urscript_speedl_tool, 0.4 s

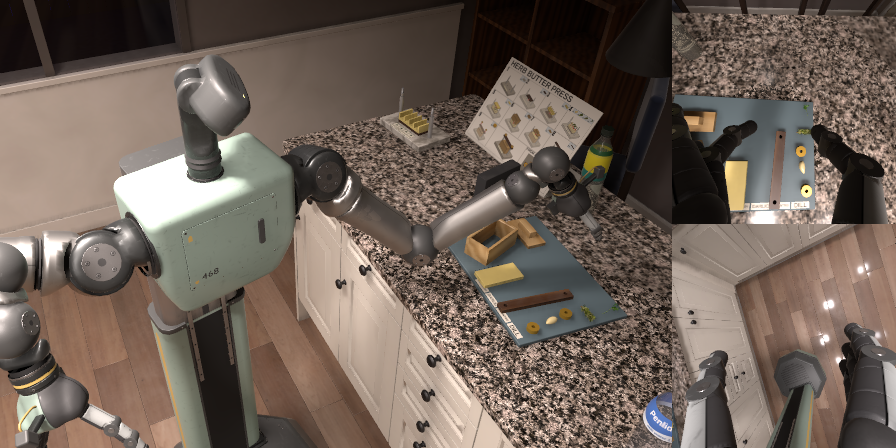R -344 848 492, 33 90 -29, -94 27 -23, 126, tips 0 -75 145, 23 74 147, 0 74 147, -23 74 147. L 602 949 1166, 58 81 12, 28 -6 -96, 61, tips 0 40 145, 23 -103 129, 0 -38 147, -23 -97 134. Base. Camera 1187, 1 63 77, 100 -1 0

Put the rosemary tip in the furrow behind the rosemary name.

speedl(in_tool([-0.003, -0.008, -0.001, 0.00, 0.00, 0.00]), a=5) # right
rq_move(0) # right
set_thumb([0.000, 0.000, 0.000]) # right
set_index([0.000, 0.000, 0.000]) # right
set_middle([0.000, 0.000, 0.000]) # right
set_ring([0.000, 0.000, 0.000]) # right
speedl(in_tool([0.003, -0.003, 0.008, 0.00, 0.00, 0.00]), a=5) # left
rq_move(132) # left
set_thumb([0.000, 0.000, 0.000]) # left
set_index([0.000, 0.000, 0.000]) # left
set_middle([0.000, 0.000, 0.000]) # left
set_ring([0.000, 0.002, 0.003]) # left
set_base([0.000, 0.003, 0.005])
